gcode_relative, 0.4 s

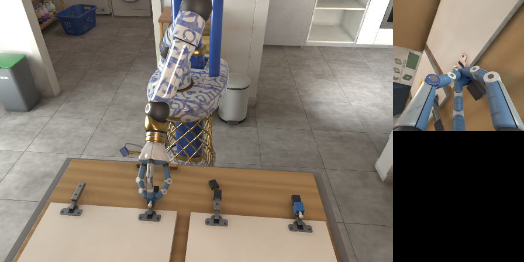R 649 99 871, 77 13 -63, -62 -10 -78, 12, tips 0 -4 145, 16 9 146, -18 10 146. Base. Camera 1161 354 1549, -76 -18 -62, -23 97 0

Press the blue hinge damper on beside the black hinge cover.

G91 G1 X-0.8 Y0.1 Z-4.8 A0.0 B0.0 C0.0 S0.2
